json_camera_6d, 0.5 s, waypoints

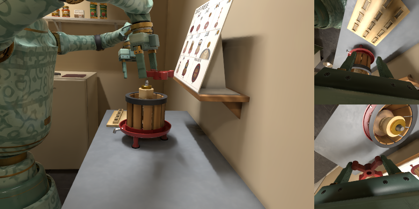R -26 -102 723, 15 97 17, 36 -22 91, 82. L -113 -135 1046, 9 99 -6, 92 -6 38, 60. Base. Camera 362, 4 -97 -24
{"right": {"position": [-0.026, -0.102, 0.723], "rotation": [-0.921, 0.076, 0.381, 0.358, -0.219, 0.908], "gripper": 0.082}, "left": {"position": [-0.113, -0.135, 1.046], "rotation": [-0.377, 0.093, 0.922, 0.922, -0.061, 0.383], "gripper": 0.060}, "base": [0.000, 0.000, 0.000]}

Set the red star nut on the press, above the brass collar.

{"right": {"position": [-0.053, -0.138, 0.811], "rotation": [-0.836, 0.036, 0.547, 0.531, -0.194, 0.825], "gripper": 0.072}, "left": {"position": [-0.113, -0.135, 1.046], "rotation": [-0.377, 0.093, 0.922, 0.922, -0.062, 0.383], "gripper": 0.060}, "base": [0.000, 0.000, 0.000]}
